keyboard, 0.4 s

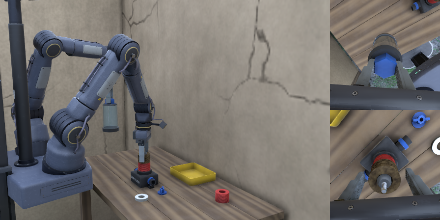R -94 466 1477, -1 100 0, -15 0 -99, 76. L -267 248 1677, 0 100 0, -8 0 -100, 37. Base. Camera 589, 0 18 98, 100 1 0

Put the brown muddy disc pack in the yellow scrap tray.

R> x28 L> x10
